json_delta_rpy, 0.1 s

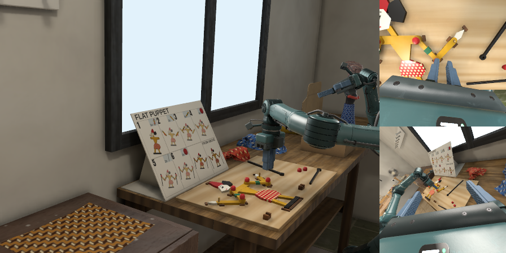R 348 -213 319, 68 67 -29, 55 -73 -40, 110. L 488 176 80, 0 0 -100, -40 -92 0, 18. Base. Camera 194 1544 514, 39 -89 -22, -91 -41 4

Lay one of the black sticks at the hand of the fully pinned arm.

{"left": {"position": {"x": 1.7, "y": -8.3, "z": 2.2}, "rotation": {"roll": 0.2, "pitch": 0.2, "yaw": -6.8}, "grip": 0.22}}
